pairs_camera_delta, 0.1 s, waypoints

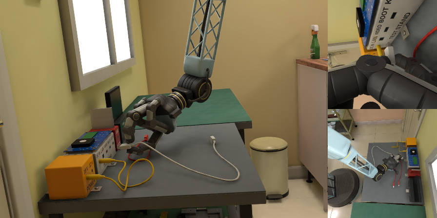R -95 83 950, -69 54 -49, 40 84 36, 4, tips 0 1 163, 30 -49 55, 0 28 178, -30 -50 53. Camera 1126, -10 -98 -20

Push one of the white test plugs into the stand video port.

position x=-16 y=+7 z=-1 rotation rx=-0.7 ry=-0.7 rz=+2.5 grip=-4 thumb thumb_x=+0 thumb_y=+9 thumb_z=-6 index index_x=+0 index_y=+40 index_z=-28 middle middle_x=+0 middle_y=-17 middle_z=-5 ring ring_x=+0 ring_y=+42 ring_z=-29
